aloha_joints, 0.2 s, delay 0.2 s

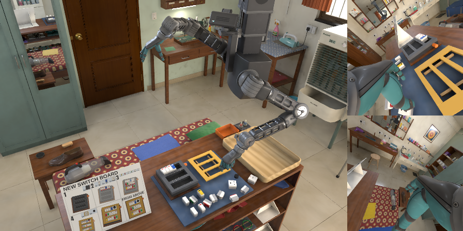R joints 123 8 -90 68 -93 88 -120, 586 39 688, 0 0 -100, 100 0 0, 96, tips 15 -12 123, 21 106 124, 4 106 125, -13 107 122. L joints -66 6 25 137 17 -39 15, 177 408 124, -1 0 -100, -92 -39 1, 39, tips 15 -9 124, 15 -84 126, 7 -43 74, -10 -40 66. Torso joints 540. Base. Camera 648 1582 1380, -10 -81 -58, -99 12 0
[-1.158, 0.099, 0.442, 2.388, 0.303, -0.679, 0.258, 0.41, 0.015, -0.009, 0.124, 0.015, -0.084, 0.126, 0.007, -0.043, 0.074, -0.010, -0.040, 0.066, 2.148, 0.146, -1.565, 1.190, -1.631, 1.541, -2.097, 1.00, 0.015, -0.012, 0.123, 0.021, 0.106, 0.124, 0.004, 0.106, 0.125, -0.013, 0.107, 0.122, 0.540, 0.000, 0.000, 0.000]

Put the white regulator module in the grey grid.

[-1.167, -0.047, 0.608, 2.301, 0.975, -0.710, -0.686, 0.41, 0.015, -0.010, 0.124, 0.015, -0.084, 0.125, 0.007, -0.043, 0.074, -0.010, -0.040, 0.066, 2.148, 0.145, -1.565, 1.190, -1.631, 1.541, -2.097, 1.00, 0.015, -0.012, 0.123, 0.021, 0.106, 0.124, 0.004, 0.106, 0.125, -0.013, 0.107, 0.122, 0.540, 0.000, 0.000, 0.000]
